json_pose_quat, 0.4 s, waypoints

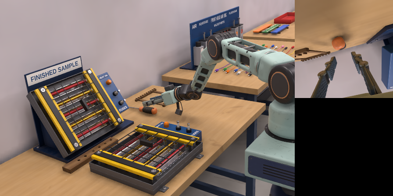R 806 -333 64, 93 -1 -36, 1 100 1, 50. Base. Camera -240 946 714, 60 -72 -36, -79 -61 -8
{"arm": {"position": [0.806, -0.333, 0.064], "rotation": [0.564, 0.008, 0.826, 0.001], "gripper": 0.050}, "base": [0.000, 0.000, 0.000]}

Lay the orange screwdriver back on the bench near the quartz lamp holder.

{"arm": {"position": [0.806, -0.332, 0.116], "rotation": [0.564, 0.007, 0.826, 0.002], "gripper": 0.070}}
